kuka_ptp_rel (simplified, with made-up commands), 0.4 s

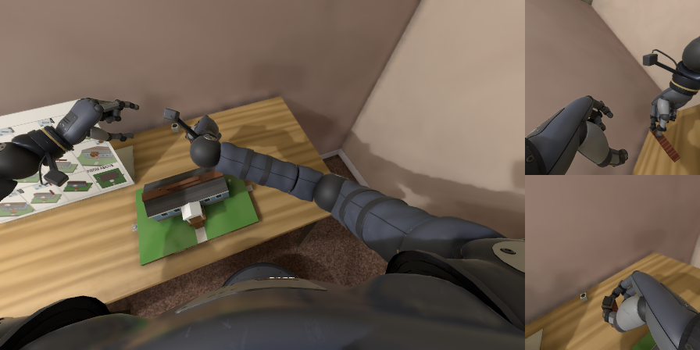R joints 43 -1 -66 90 -10 -74 123, 578 159 976, 42 64 -64, 84 -54 0, 7, tips 16 32 124, 16 64 125, 7 45 63, -10 43 56, -22 42 51. L joints 11 75 -22 107 165 -23 -94, 539 282 1076, 53 -53 -67, -47 47 -75, 43, tips 15 -7 124, 15 -86 125, 6 -43 74, -10 -40 66, -21 -39 59. Torso joints 753. Base. Camera 118 -8 1449, 51 -6 -86, -12 -99 0

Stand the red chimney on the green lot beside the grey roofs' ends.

R: PTP_REL {A1 -0.19, A2 0.02, A3 0.13, A4 0.01, A5 -0.11, A6 0.10, A7 -0.12}
R: GRIP(0.0)
L: PTP_REL {A1 0.33, A2 -0.15, A3 -0.29, A4 -0.13, A5 -0.31, A6 -0.02, A7 0.24}
L: GRIP(43.2)
SET_torso({t1 -36.0})
